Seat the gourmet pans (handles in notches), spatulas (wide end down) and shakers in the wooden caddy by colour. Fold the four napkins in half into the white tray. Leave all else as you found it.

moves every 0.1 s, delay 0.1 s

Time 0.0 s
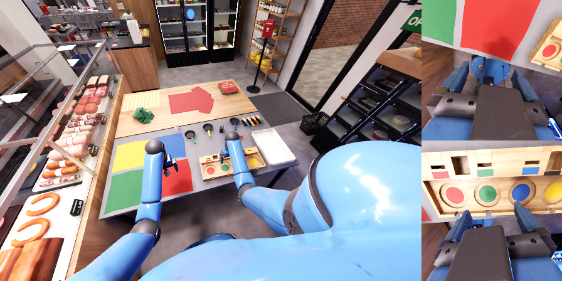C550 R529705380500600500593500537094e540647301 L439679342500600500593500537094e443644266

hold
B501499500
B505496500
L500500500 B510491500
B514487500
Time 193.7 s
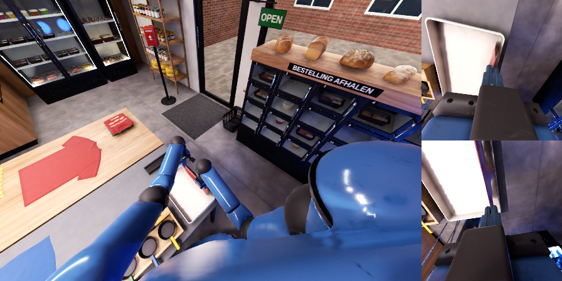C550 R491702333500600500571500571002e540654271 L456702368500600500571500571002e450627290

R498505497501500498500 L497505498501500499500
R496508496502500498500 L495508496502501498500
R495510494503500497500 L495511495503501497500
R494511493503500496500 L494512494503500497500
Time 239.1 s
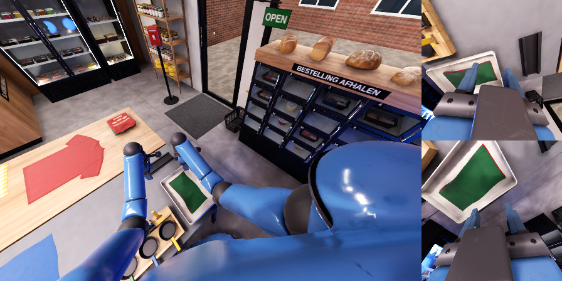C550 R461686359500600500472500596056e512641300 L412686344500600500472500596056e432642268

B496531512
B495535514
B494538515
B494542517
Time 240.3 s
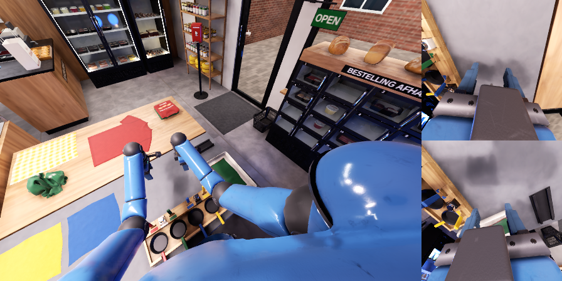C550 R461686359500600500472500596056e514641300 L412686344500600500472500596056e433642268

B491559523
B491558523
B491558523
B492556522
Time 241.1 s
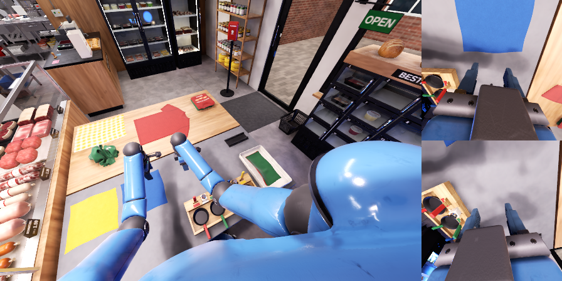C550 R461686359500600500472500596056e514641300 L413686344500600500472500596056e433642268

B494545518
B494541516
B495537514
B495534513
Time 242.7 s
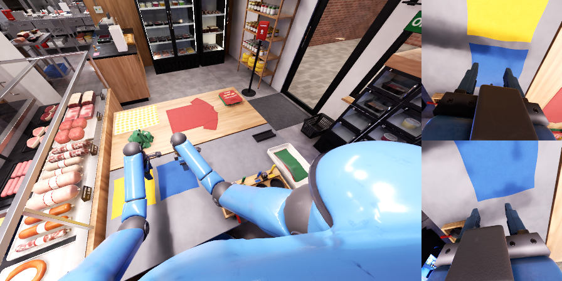C550 R461686359500600500472500596056e513641300 L412686344500600500472500596056e433642268

R500501500 L500501500
R500506500e500507500 L500506500e500507500
R501514500e500515500 L501514500e500515500
R501521500e500520500 L501521500e500520499
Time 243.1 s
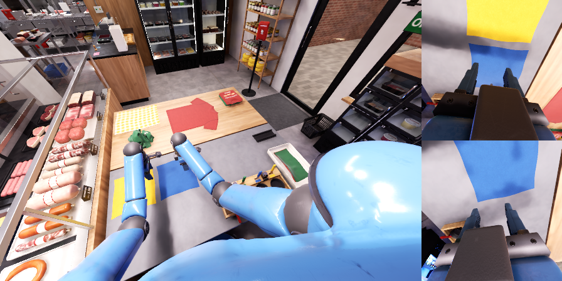C550 R461686359500600500472500596056e514642301 L412686345500600501472500596056e433643269

R500526500e501521499 L500526500e500521499
R499524500e500521500 L499524500e500521499
R499521499e500521500 L499521500e500521500
R500519499e500521500 L500519500e500521500
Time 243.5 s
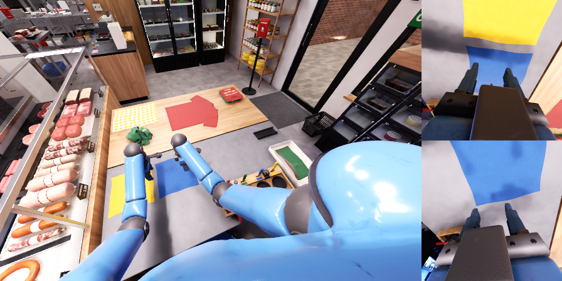C550 R461688359500600500472500596056e514641300 L412688344500600500472500596056e433642268

R501519500e500521500 L501519499e500521500
R501520500e500520500 L501520499e500521500
R500520500e500520500 L500520500e500520500
R500515500e499520500 L500516500e500520501
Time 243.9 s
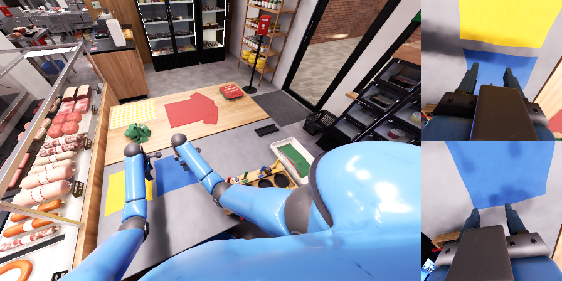C550 R461688359500600500472500596056e514641300 L412688344500600500472500596056e433643268

R500507500e499514501 L500508500e500514501
L500501500
hold
hold
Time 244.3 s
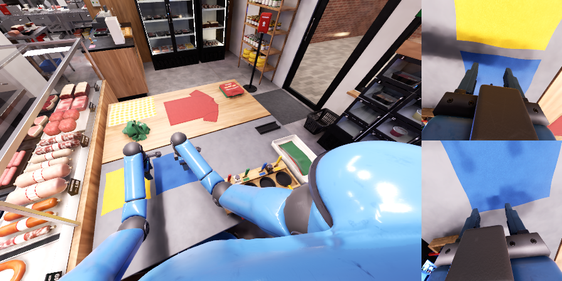C550 R461686359500600500472500596056e514641300 L413686344500600501472500596056e433642268

hold
R501505504500499500500 L501505503500499500500
R502510510 L503510508
R503516517500498500500 L506516514500498500500
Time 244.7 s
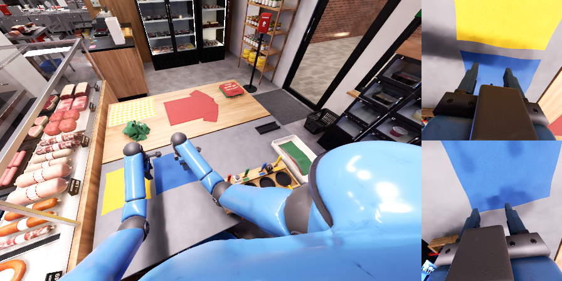C550 R461687361500600500471500596056e513640302 L413687346500600500471500596056e433642270

R505521521500497500500 L508521517500497500500
R506523523500497500500 L508524518500496500500
R505524521501497500500 L506524516500497500500
R503523515501498501500 L504523511500498500500
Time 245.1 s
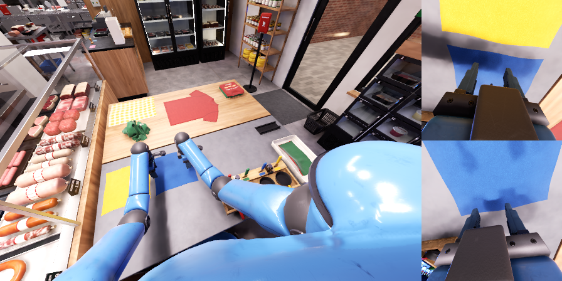C550 R463695368501600499468501595056e513637306 L415696352500600500467500594056e434639274

R502521507 L503521505
R501516503500499500500 L501516502
R500511500 L500510500
R500505500 L500504500
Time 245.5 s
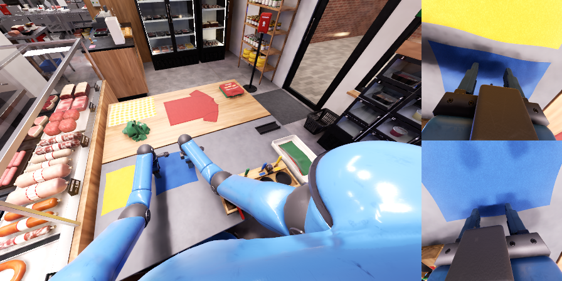C550 R464705373500600499465501594056e511634310 L417705355500600500465500594056e434636278

L500501500
hold
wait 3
L501500500
R501500500
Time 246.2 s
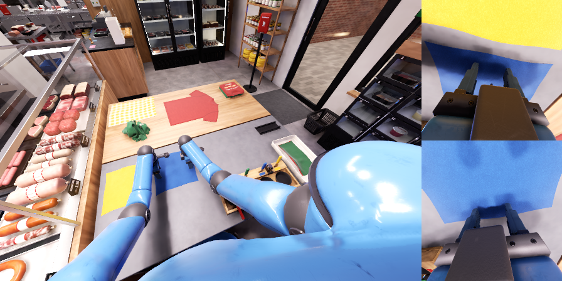C550 R464706373500600500465500594056e511634310 L417706355500600500465500594056e434636278

hold
hold
hold
R500501499 L500502500
R500503499501500500500 L500504500500500501500
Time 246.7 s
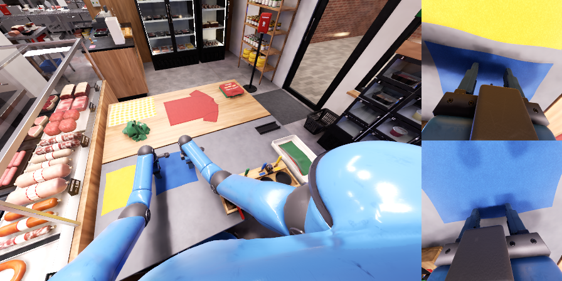C550 R464706373500600500465500594056e512635310 L417706355500600500465500594056e434636278

R500504500 L500504500
R499503500 L500502500
hold
hold
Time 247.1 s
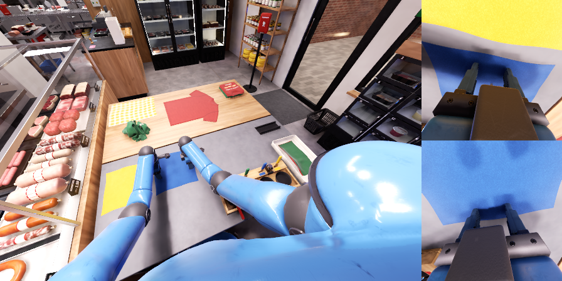C550 R464708373500600500465500594056e511635310 L417708355499600500465500594056e434636278

hold
R501501500 L500501499
R501503500 L500503499
R500504500 L500504500
R500504500 L500503500
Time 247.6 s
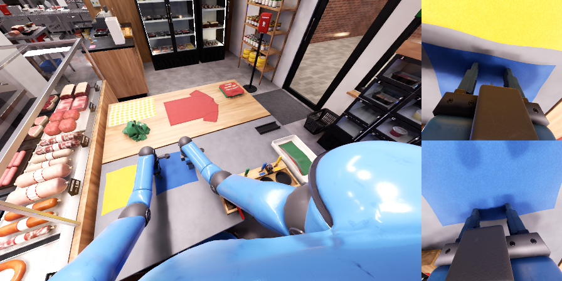C550 R464708373500600500465500594056e511634310 L417708355499600500465500594056e434636279

L500504500
hold
hold
hold
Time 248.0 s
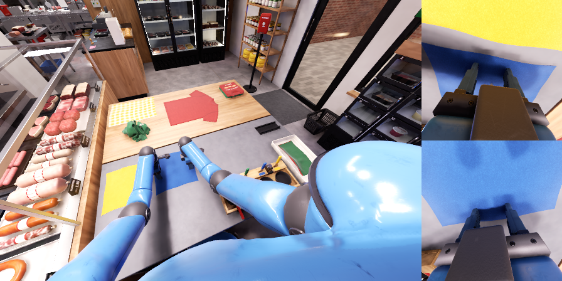C550 R464708374500600500465500594056e511634311 L417708356499600500465500594056e433636279

hold
hold
hold
hold
R500504500500500500495 L500504500500499500495
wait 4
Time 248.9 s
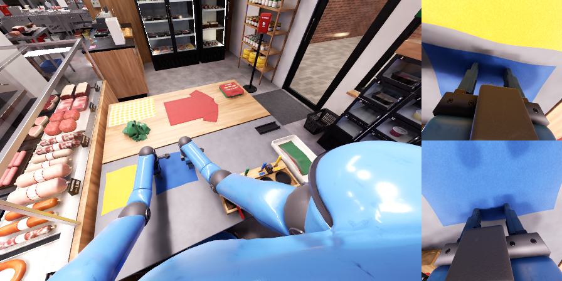C550 R464708374500600500465500594052e511634311 L417708356499600500465500594056e433636279

hold
R500505500500500501494 L500504501500500500493
hold
R500504500
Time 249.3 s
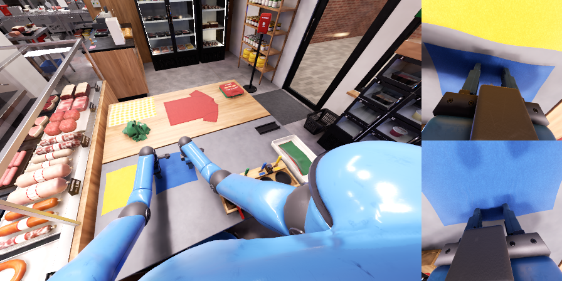C550 R464708373500600500465500594047e511634311 L417708356499600500465500594046e433636280

R500504501500500500497
hold
hold
R500505501500500500496 L500505500500500500493
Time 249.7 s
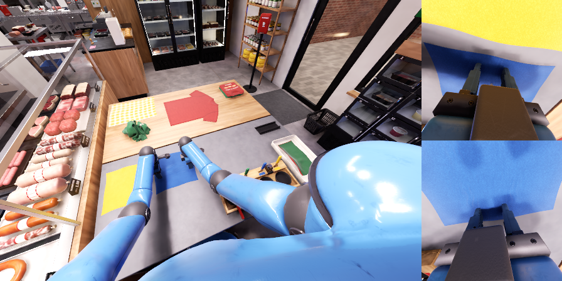C550 R464708373500600500465500594044e511634311 L417708356499600500465500594046e433636280

hold
R500504501500500500497
L499504501
hold
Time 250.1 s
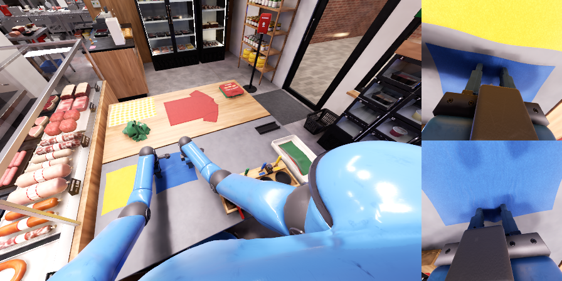C550 R464708374500600500465500594039e511634311 L417708356499600500465500594040e433636280

R500505500
R500505500500500500494 L500505501500500500493
hold
R500504501500500500497
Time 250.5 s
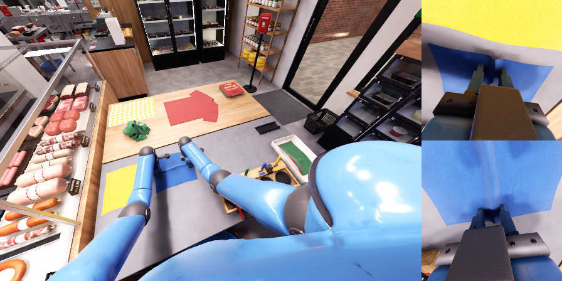C550 R464708373500600500465500594033e511634311 L417708356499600500465500594033e433636280

hold
R500505501
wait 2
R500505501500500500494 L499504500500500500492
R500504501
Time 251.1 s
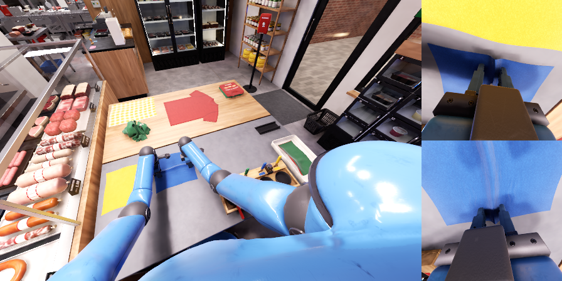C550 R464708374500600500465500594031e511634311 L417708356499600500465500594033e433636280

hold
L500505501
hold
hold
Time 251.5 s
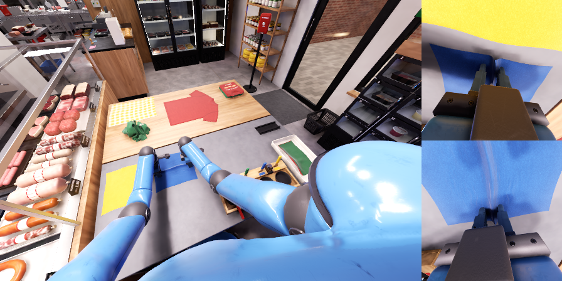C550 R464708373500600500465500594026e511634311 L417708356499600500465500594026e433636280

R500504501500500500493 L499504501500500500493
hold
R500505500
hold
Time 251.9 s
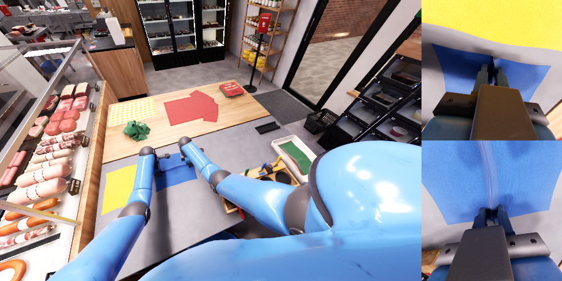C550 R464708373500600500465500594021e511634311 L417708356499600500465500594020e433636280

R500504500
hold
R500504501500500500494 L500505500500500500493
hold
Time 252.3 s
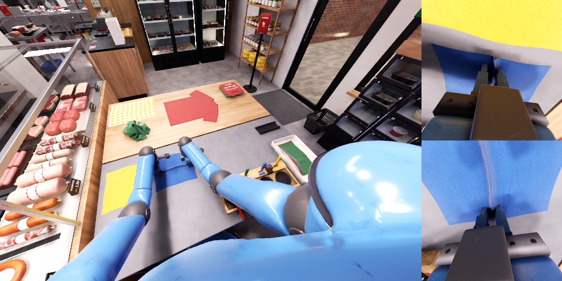C550 R464708373500600500465500594015e511634311 L417708356499600500465500594020e433636280

R500505501 L500504500
L500504500500500500504
R500504501 L499505501500500500497
hold
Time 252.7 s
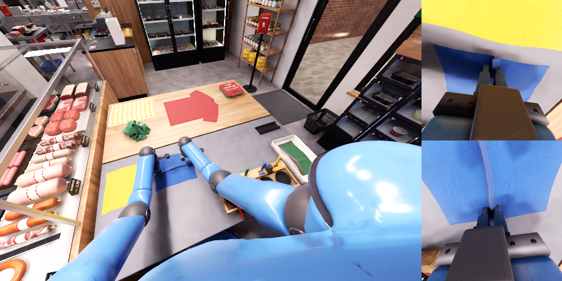C550 R464708373500600500465500594014e511634311 L417708356499600500465500594014e433636279

R500504501500500501493 L499505501500500500493
R500504501500500501493 L499504501500500500494
R500504501500500500493 L500504499
L500505499
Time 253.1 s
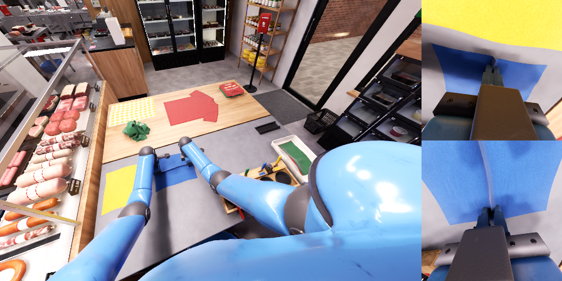C550 R464708373500600500465500594008e511634311 L416708356499600500465499594003e433636279

R500504500500500500495
hold
hold
hold
hold
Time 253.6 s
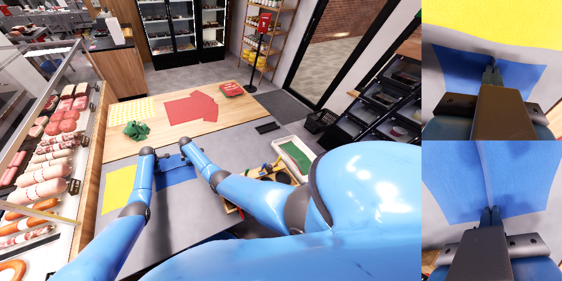C550 R464708373500600500465500594005e511634311 L416708356499600500465499594003e433636279

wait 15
R500505500
hold
R500504500
hold
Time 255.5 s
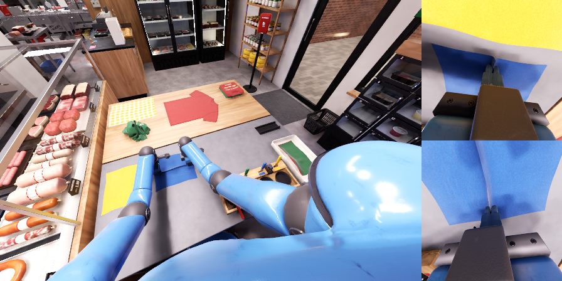C550 R464708374500600501465500594002e511634311 L416708356499600500465499594003e433636279

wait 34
R500501500 L500501499
R500497499 L500497498
R500493499 L500494499499500499495
R500491499500501500500 L501491499
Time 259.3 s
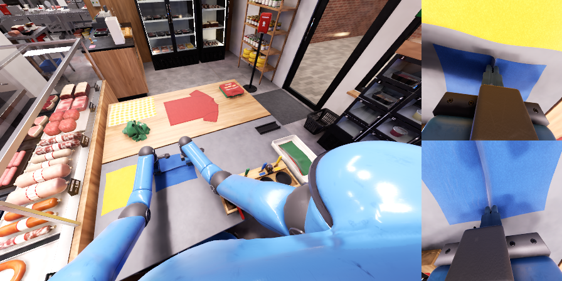C550 R464707373500600500465500594002e512635309 L417708355500600500465500594002e434636278

R501492500 L501491500
R501495499 L501494499
R500498500
hold
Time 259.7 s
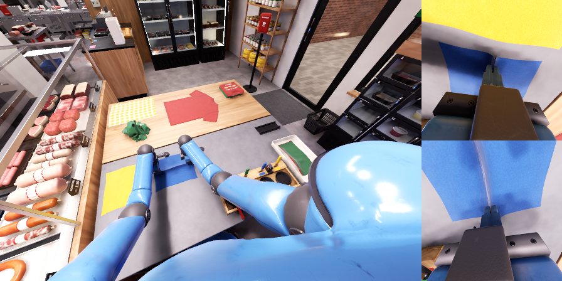C550 R464705373500600500466500594002e512635309 L417705355500600499465501594002e434636278

hold
hold
hold
hold
R500495500 L500495500
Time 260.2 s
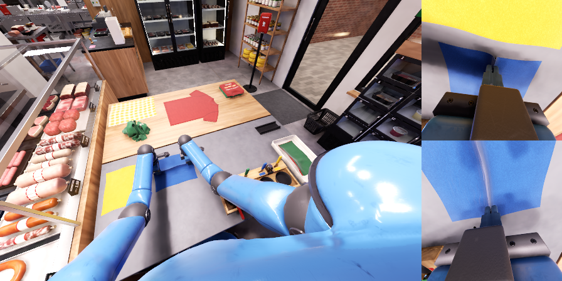C550 R464705373500600500466500594002e512635309 L417705355500600499465501594002e434636278

R500489500 L500489500
R501482499499500500500 L500483500
R501477499 L500478500
R500475500 L500475499501500500500
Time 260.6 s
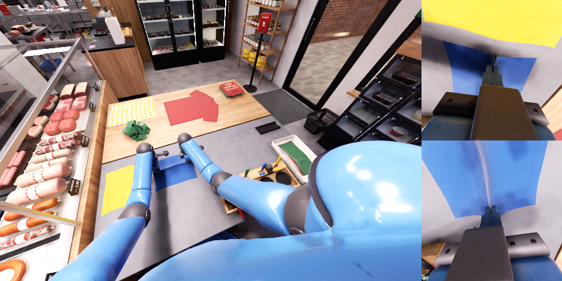C550 R464700373500600500466500594002e512635309 L417700355500600499465501594002e434637278

R500475499500499500500 L500474499
R500474499 L500475498
R501475499 L500475499
R501478499 L501478499
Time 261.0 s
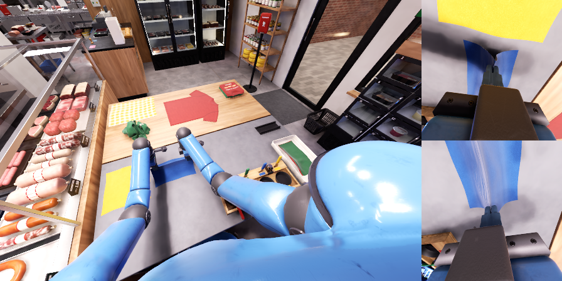C550 R464688373500600500465500594002e512636309 L417688355500600501465500594002e434637277

R501481498 L501481499
R501486498 L501486498
R500491499 L500491499
L500496499
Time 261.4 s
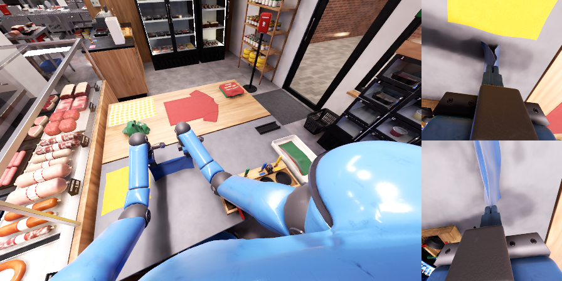C550 R465681372500600500465500594002e512635309 L417681354500600500465500594002e434637277

R500499500
L500500500
hold
hold
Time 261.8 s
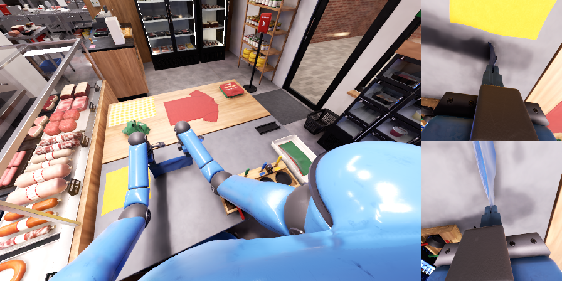C550 R465680372500600500465500594002e512635309 L417680354500600500465500594002e434637278

hold
hold
hold
R500498500 L500498500
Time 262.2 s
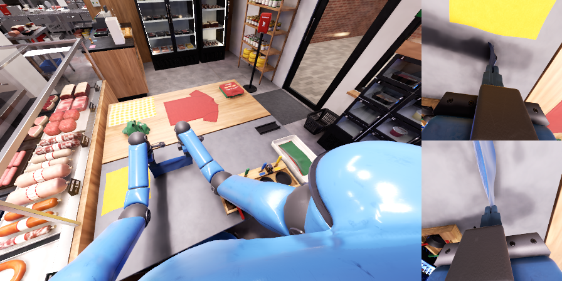C550 R465680372500600500465500594002e512635309 L417680354500600500465500594002e434637278

R500492500e499492500 L500493500e500493500
R500484500e500483500 L500484500e500484500
R500477499e500478500 L500477499e500479500
R501474499e499478500 L500474499e500479500
